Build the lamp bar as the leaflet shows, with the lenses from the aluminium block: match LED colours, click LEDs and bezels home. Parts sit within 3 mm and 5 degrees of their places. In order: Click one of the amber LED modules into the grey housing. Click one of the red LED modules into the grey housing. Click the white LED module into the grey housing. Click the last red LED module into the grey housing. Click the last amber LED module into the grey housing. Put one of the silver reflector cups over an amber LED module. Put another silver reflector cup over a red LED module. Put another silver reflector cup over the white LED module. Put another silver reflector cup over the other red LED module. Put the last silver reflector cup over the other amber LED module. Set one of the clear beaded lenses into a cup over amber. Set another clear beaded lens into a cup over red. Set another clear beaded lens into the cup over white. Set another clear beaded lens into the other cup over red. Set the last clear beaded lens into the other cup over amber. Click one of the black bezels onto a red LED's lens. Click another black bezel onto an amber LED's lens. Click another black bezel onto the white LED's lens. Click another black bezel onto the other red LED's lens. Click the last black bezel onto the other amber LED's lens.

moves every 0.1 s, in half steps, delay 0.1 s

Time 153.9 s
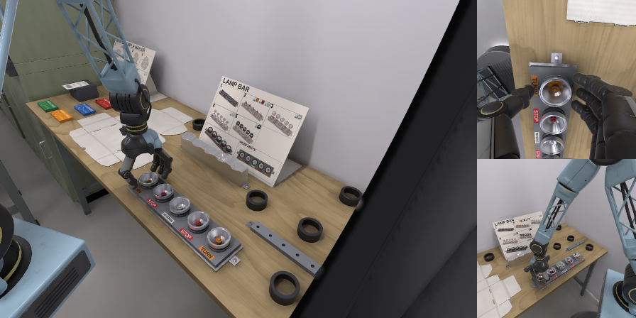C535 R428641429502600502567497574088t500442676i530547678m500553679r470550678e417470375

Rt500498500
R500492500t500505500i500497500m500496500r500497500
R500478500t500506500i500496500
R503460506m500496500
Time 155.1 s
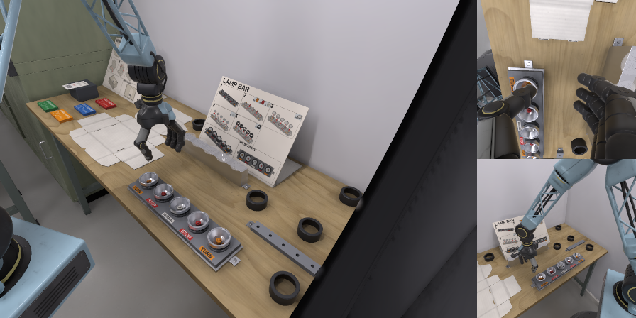C535 R439626456502600502567498574076t500449676i530548678m500549679r470548678e422472378

R540488600e522540549
R541490598e522542549
R540492597e522544549
R535500587
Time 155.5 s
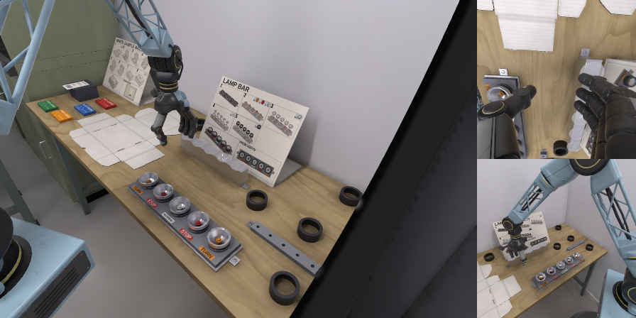C535 R447624474501600502567498574076t500449676i530548678m500549679r470548678e427481388

R529514576
R522524555
R512528528
R503522508
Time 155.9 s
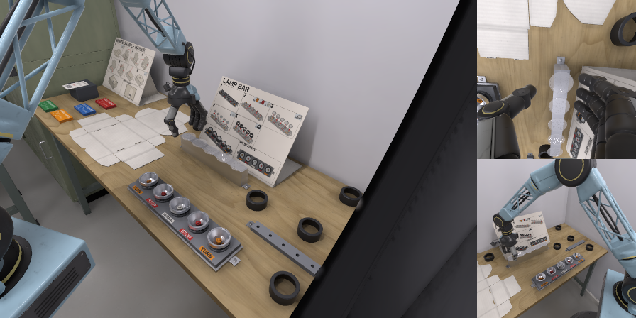C535 R452627488501600502567498574076t500449676i530548678m500549679r470548678e430489397

hold
hold
hold
hold
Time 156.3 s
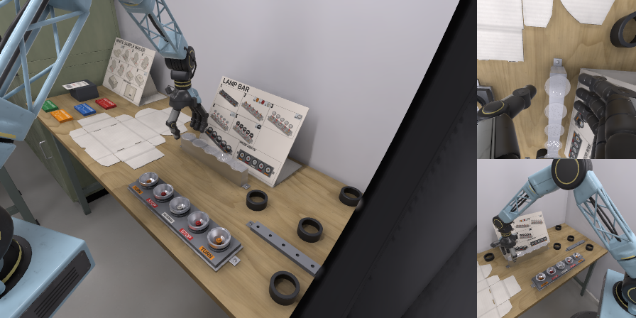C535 R452629488502600502567497574076t500449676i530548678m500549679r470548678e430490397

hold
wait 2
R503510503t500503500i500496500m500496500r500496500
R506522506t500505500i500495500m500495500r500495500
R506528503r500495500
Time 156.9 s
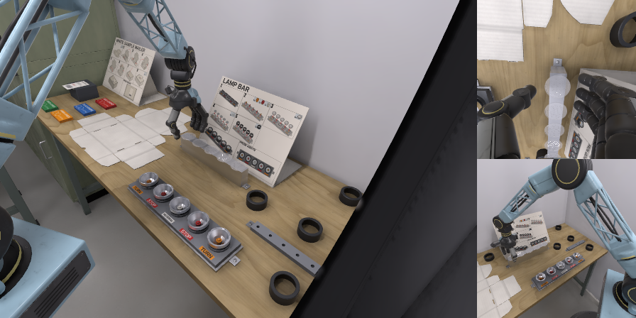C535 R453630488502600502567497574074t500450676i530547678m500547679r470547678e430491398

R503524500t500505500i500495500m500495500r500495500
R501514499t500505500i500495500m500495500r500495500
Rt500505500i500495500m500495500r500495500
R500500500t500505500i500495500m500494500r500495500
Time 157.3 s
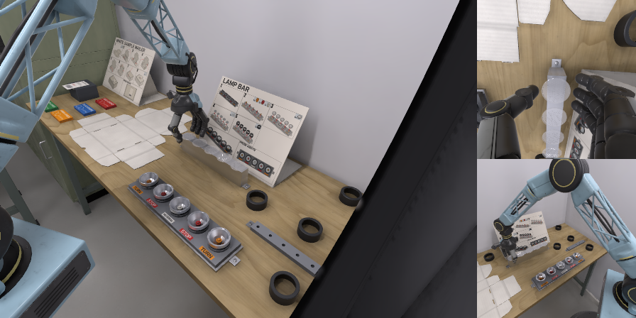C535 R453634489502600502567497574063t500455676i530541678m500541679r470541678e431493400

Rt500505500i500495500m500494500r500495500
Rt500505500i500495500m500494500r500495500
Rt500501500i500494500m500498500r500495500
Ri500494500r500494500
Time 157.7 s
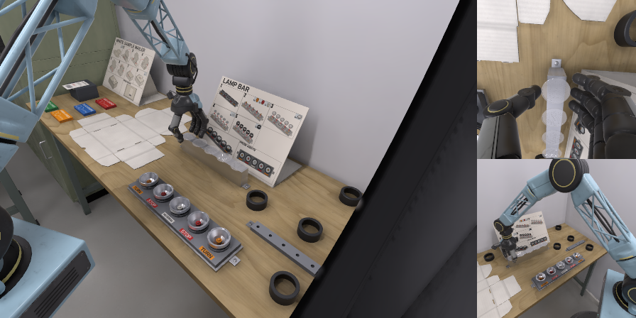C535 R453634489502600502567497574054t500459676i530536678m500537679r470536678e431493400

Ri500494500m500499499r500494500
Ri500494500r500495500
Ri500494500r500494500
Ri500494500r500494500
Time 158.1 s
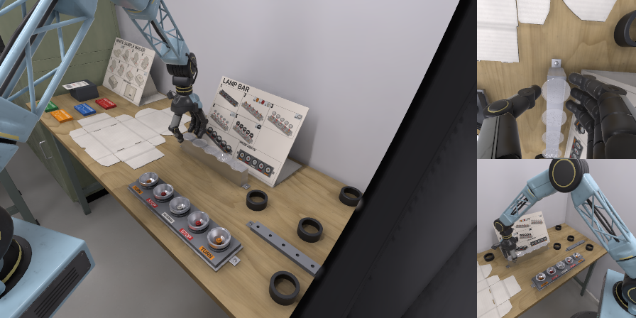C535 R453634488502600502567497574055t500459676i530529678m500537678r470529678e431493400

Ri500494500m500499500r500494500
Ri500499500r500494500
Rt500503499i500499499r500499499
Rt500506499i500497499m500496499r500499499
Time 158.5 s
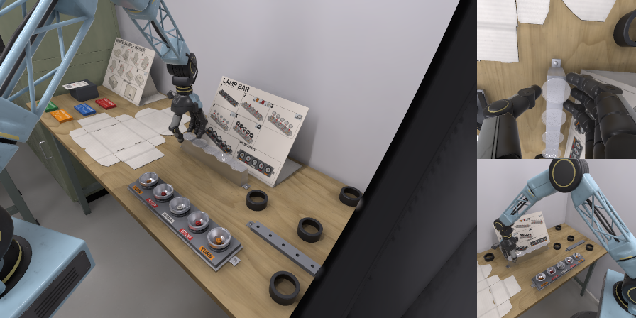C535 R453634489502600502567497574055t500459676i530526679m500537678r470525679e431493400

Rt500509498i500495498m500495499r500497498
Rm500494499
Rm500493499r500495499
Rr500496499
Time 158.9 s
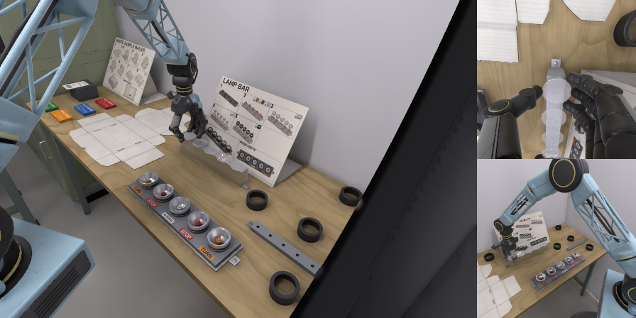C535 R453634489502600502567497574053t500462675i530525678m500538678r470525678e431493400

R499492499m500492498
R499476499
R493462487
R487454468
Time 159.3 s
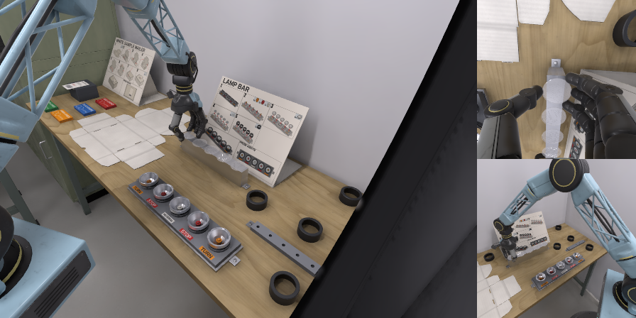C535 R453630488502600503567497574052t500462675i530524677m500538678r470523677e430490398

R477464444
R469478423
R462494407
R460502403
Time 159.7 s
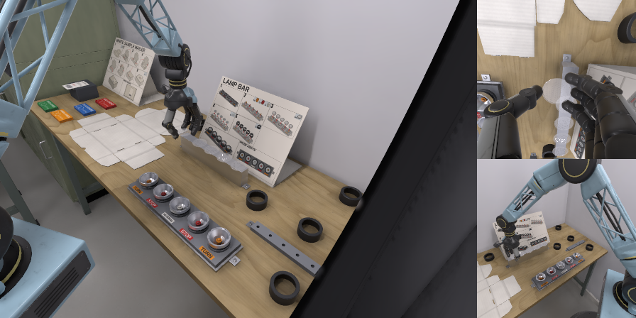C535 R448626476502600503567497574052t500462675i530523677m500537678r470523677e426480388

R459504402
R459506402
R459506399e482462449
R459506399e482464449
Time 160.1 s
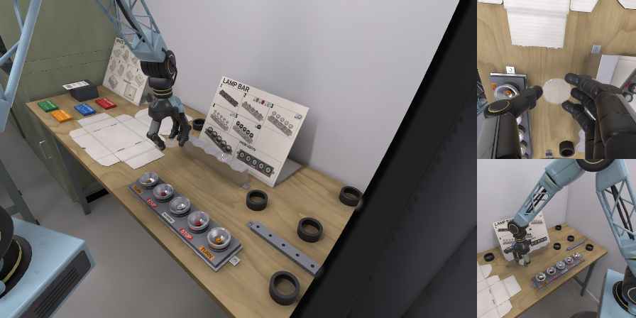C535 R439627456502600503567496574052t500462675i530523677m500537678r470523677e421471377

R460508403e479468452
R461510409e480474458
R465518418
R472528431
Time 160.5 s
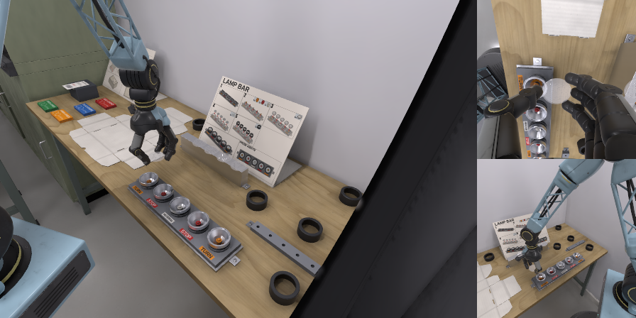C535 R431629437502600503567496574052t500462675i530523677m500537678r470523677e417466368

R481534451
R490534476
R498524493
R500512500
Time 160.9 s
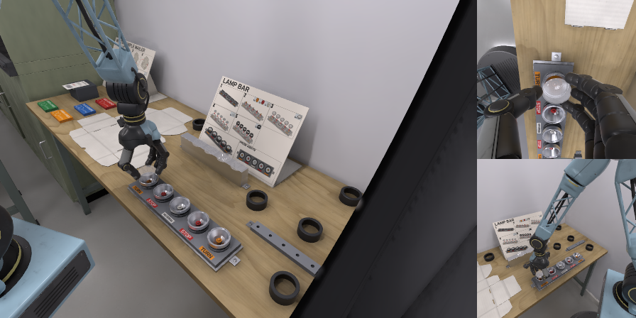C535 R428635428502600503567497574052t500462675i530523677m500537678r470523677e416467370

R500502500
hold
hold
hold
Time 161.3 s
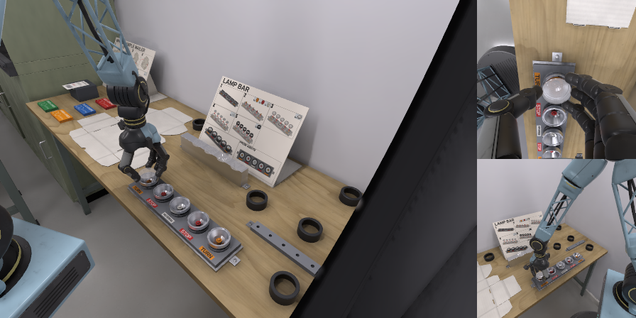C535 R428636429502600502567497574052t500462675i530523677m500537678r470523677e417467371

hold
hold
R501506499
R501512499i500498500m500492499r500499500
R499514499
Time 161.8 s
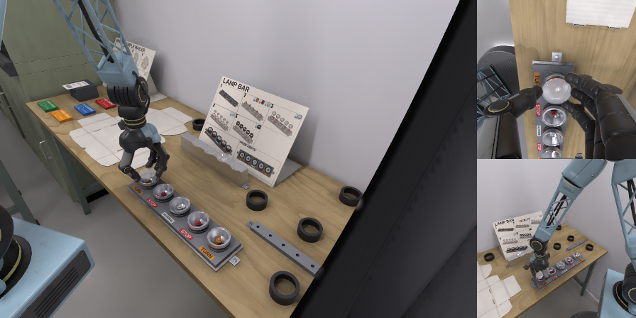C535 R428637428502600502567497574052t500462675i530523677m500537678r470523677e417467371

R500512500
R500506500
R500502500
hold
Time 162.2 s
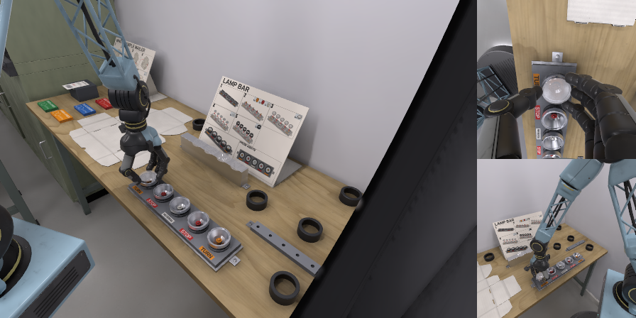C535 R428639428502600502567497574052t500462675i530524678m500537678r470523678e417468373

hold
R500502500t500503500i500499500m500496500r500499500
Rt500499500i500499500m500499500r500499500
Ri500501500m500501500r500501500
hold
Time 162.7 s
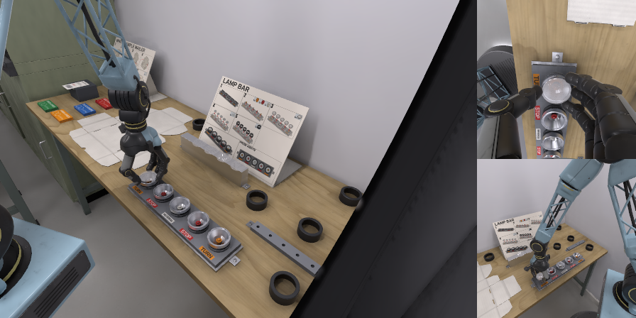C535 R428639428502600502567497574056t500460676i530524678m500539678r470523678e417468373

Rt500499500i500502500m500501500r500502500
Ri500502500m500501500r500502500
Rt500495500i500506500m500505500r500507500
Rt500490500i500512500m500508500r500514500
Rt500488500i500518500m500511500r500519500
Rt500489500i500519500m500510500r500519500
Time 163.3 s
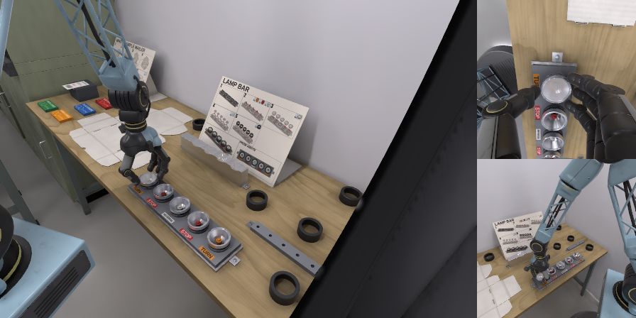C535 R428639428502600502567497574066t500455676i530532678m500544678r470533678e417468373

Rt500493500i500513500m500506500
Rt500498500m500502500
Rm500499500
R500490500t500502500m500498500
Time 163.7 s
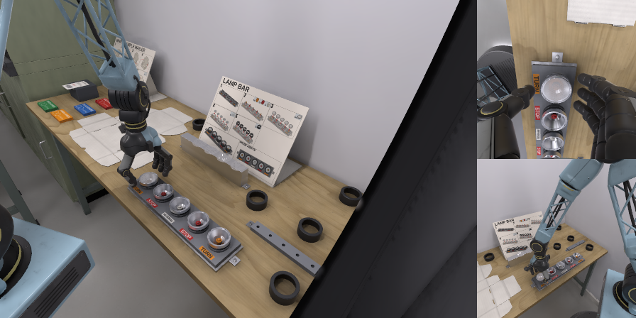C535 R428639428502600502567497574081t500447676i530548678m500551678r470548678e417468373

R500474500m500497500
R506454508t500502500
R519444524
R537448548
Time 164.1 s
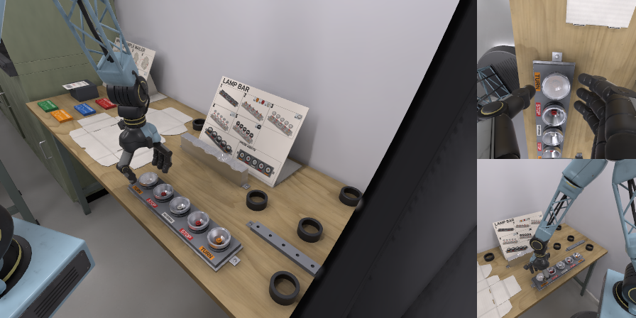C535 R428633429502600503567497574077t500448676i530548678m500549678r470548678e416465367

R555464570
R565480585
R572488592
R573488594
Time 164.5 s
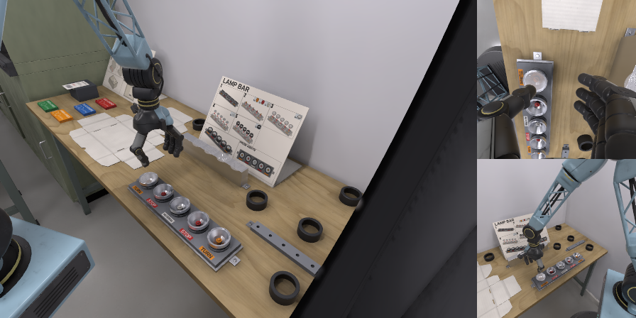C535 R442626446501600502567498574077t500449676i530548678m500549678r470548678e422469372

R573490594
R572492592
R571494591e542546546
R566500587e542548546
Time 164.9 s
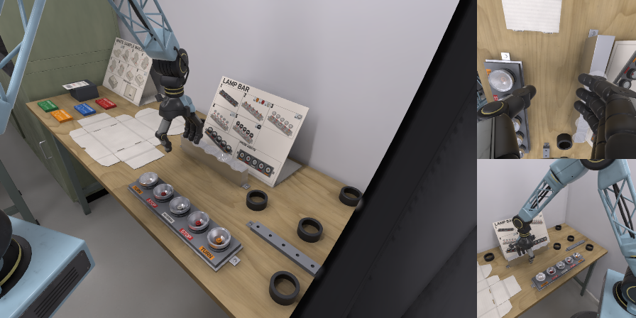C535 R455624462501600502567498574077t500449676i530548678m500549678r470548678e430477382

R561510575
R542522557
R523530531
R507526510
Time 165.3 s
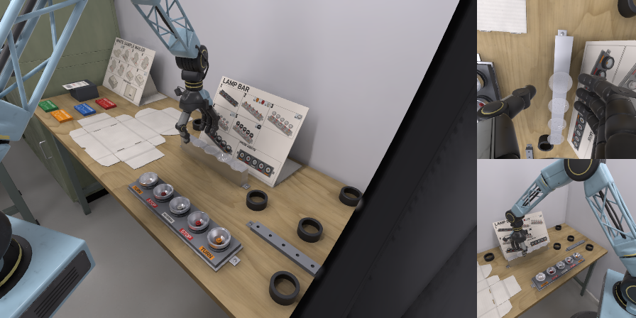C535 R465626476501600501567498574077t500449676i530548678m500549678r470548678e436486390

R500514500
hold
hold
hold
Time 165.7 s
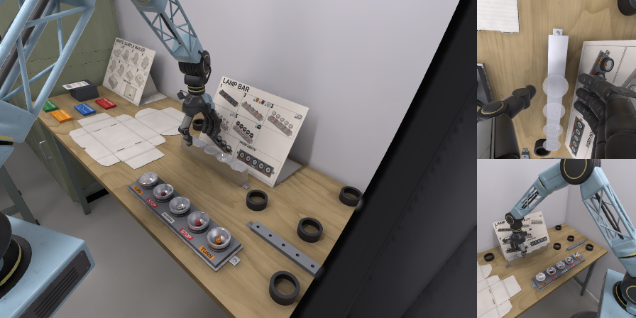C535 R466629477502600502567497574077t500449676i530548678m500549678r470548678e436487391

hold
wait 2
R500510500t500504500i500496500m500497499r500497500
R499522499t500505500i500495500m500495499r500495500
R499528499t500505500i500495500m500495500
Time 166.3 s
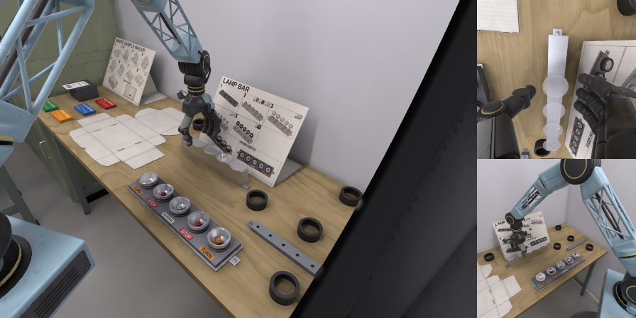C535 R466630477502600502567497574074t500450676i530547678m500547678r470548678e437488392

R500522500t500505500i500495500m500495500r500495500
R500512500t500505500i500495500m500495500r500495500
Rt500505500i500495500m500495500r500495500
Rt500505500i500495500m500495500r500495500
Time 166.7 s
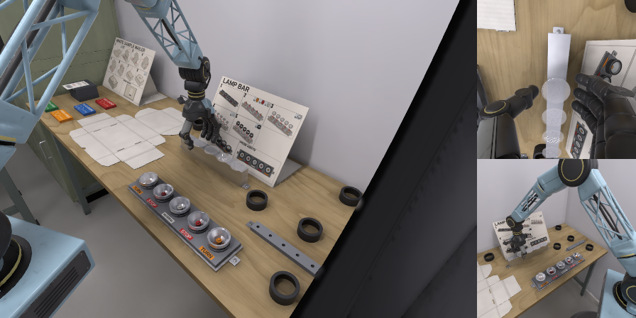C535 R466634477502600502567497574063t500455676i530541678m500541678r470542678e437489393

R500500500t500505500i500495500m500495500r500495500
Rt500505500i500495500m500495500r500495500
Rt500505500i500495500m500495500r500495500
Rt500499500i500495500m500501500r500495500
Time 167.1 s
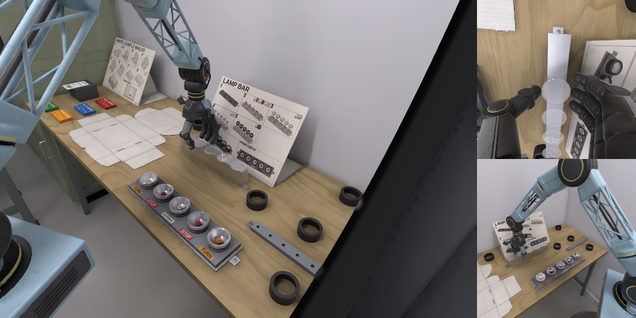C535 R466634477502600502567497574054t500460676i530535678m500537678r470536678e437489393

Rt500499500i500494500r500495500
Ri500495500r500496500
Ri500495500r500496500
Ri500495500r500496500
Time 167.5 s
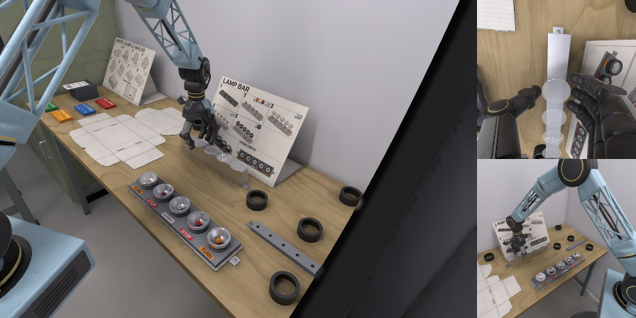C535 R466634477502600502567497574056t500459676i530529678m500538678r470531678e437489393

Ri500495500r500496500
Ri500495500r500496500
Ri500499500r500496500
Rr500496500
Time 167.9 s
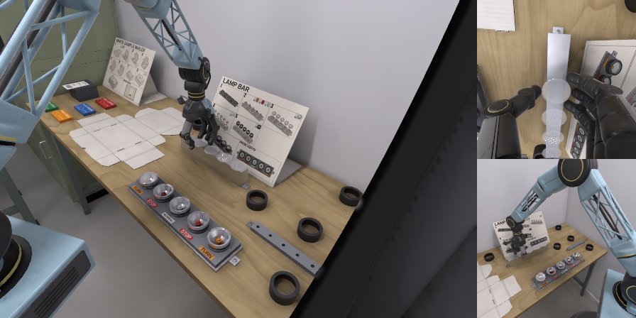C535 R466634477502600502567497574056t500459676i530526679m500538678r470525678e437489393

Rr500496500
Rt500502500i500497499m500499500r500500499
Rt500505499i500496499m500498500r500499499
Rt500508498i500494498m500496499r500497499
hold
Rt500507499i500494498m500494499r500496499
Rr500496499
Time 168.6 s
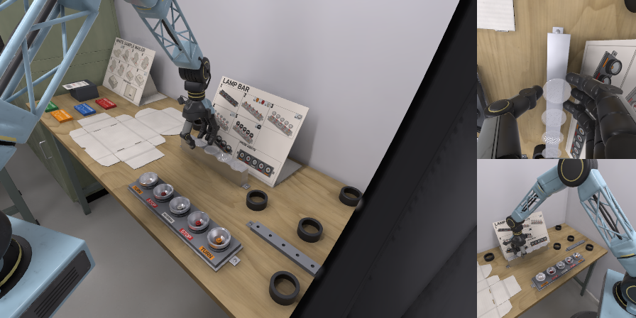C535 R466634477502600502567497574053t500463675i530525678m500538678r470525678e437489393

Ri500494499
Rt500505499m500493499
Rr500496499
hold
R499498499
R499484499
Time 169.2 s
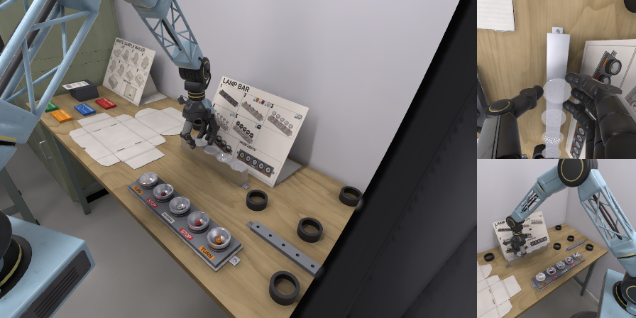C535 R466634477502600503567497574052t500463675i530524678m500538678r470524678e437489393

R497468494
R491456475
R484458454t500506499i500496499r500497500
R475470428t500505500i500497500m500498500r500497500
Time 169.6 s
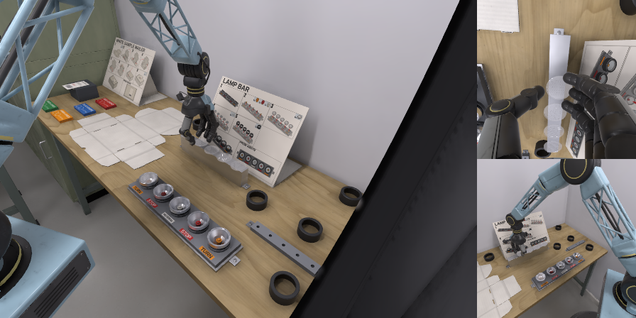C535 R465628474502600503567497574043t500467674i530519677m500533677r470521677e435483387

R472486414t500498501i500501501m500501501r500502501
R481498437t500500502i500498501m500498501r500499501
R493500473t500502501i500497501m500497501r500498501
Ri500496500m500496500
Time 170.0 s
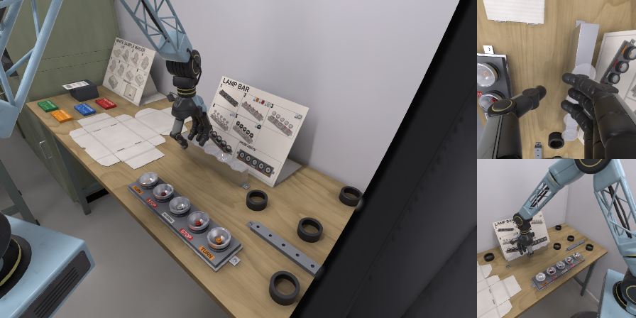C535 R460625460502600503567496574041t500468675i530518678m500532678r470521678e431476380

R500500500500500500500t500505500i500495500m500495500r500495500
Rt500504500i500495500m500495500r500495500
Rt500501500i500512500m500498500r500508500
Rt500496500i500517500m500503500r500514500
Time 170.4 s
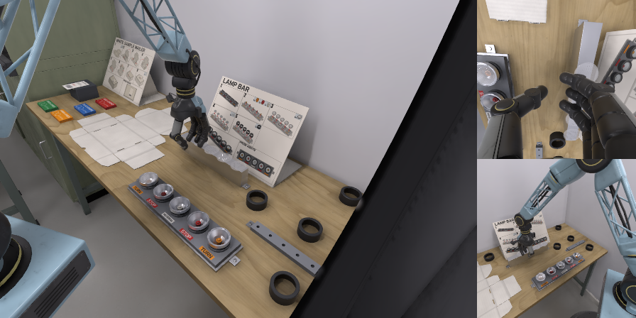C535 R460625460502600503567496574031t500472676i530513678m500526678r470516678e431476380

Rt500492500i500520500m500507500r500517500
R500500500t500489500i500516500m500510500r500515500
Rt500488500i500513500m500511500r500513500
Rt500488500i500512500m500512500r500512500
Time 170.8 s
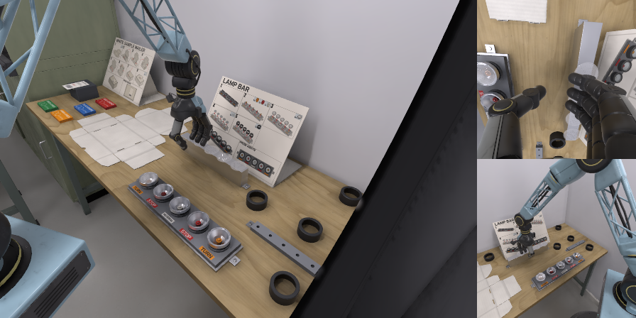C535 R460625460502600503567496574046t500465676i530534678m500533678r470534678e431476380

Rt500487500i500512500m500512500r500512500
Rt500490500i500510500m500510500r500509500
Rt500493500i500506500r500506500
hold
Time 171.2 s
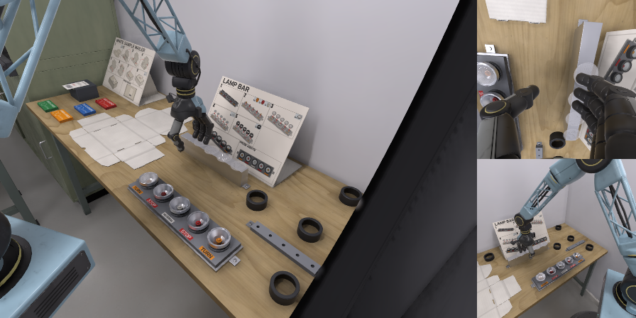C535 R460625460502600503567496574073t500451676i530548678m500547678r470547678e431476380

hold
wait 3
R504498513
R512498528
R519498549
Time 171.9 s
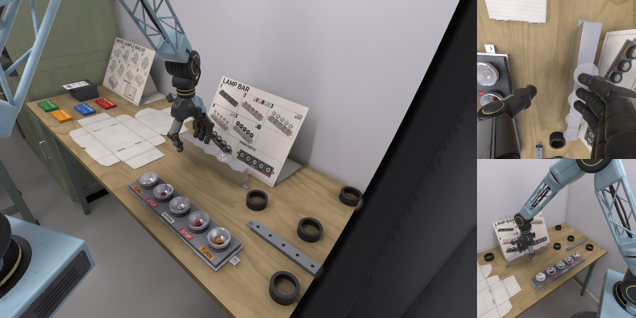C535 R461625462502600503567496574075t500450676i530548678m500548678r470548678e432477381

R525500563497500500500
R526506568
R524514562
R515520539
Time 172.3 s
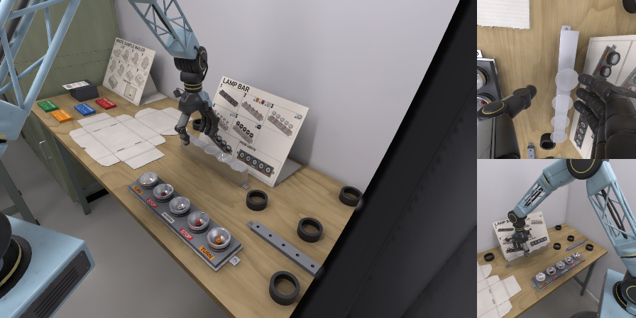C535 R466626474502600501567498574075t500450676i530548678m500548678r470548678e435485389

R506520517
R500514503
R500504500
hold
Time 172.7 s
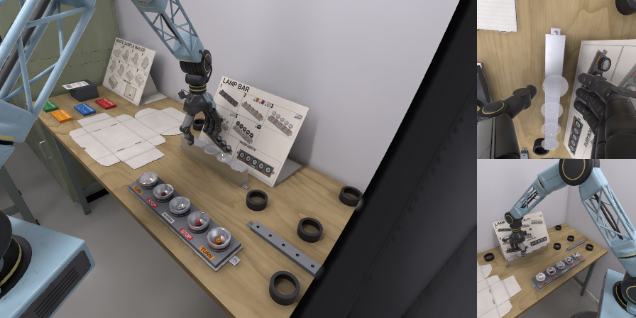C535 R467629478502600502567497574075t500450676i530548678m500548678r470548678e436488392

hold
hold
R500500500
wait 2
R499512499t500504500i500496500m500496500r500497500
R500522497t500505500i500495500m500495500r500495500
R500528497t500505500i500495500m500495500
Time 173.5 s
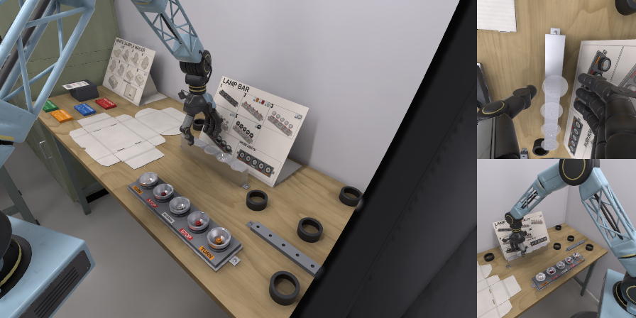C535 R467630478502600502567497574073t500451676i530547678m500547678r470547678e436488393

R500522500t500505500i500495500m500495500r500495500
R500514500500502500500t500505500i500495500m500495500r500495500
R500504500t500505500i500495500m500495500r500495500
Rt500505500i500495500m500495500r500495500
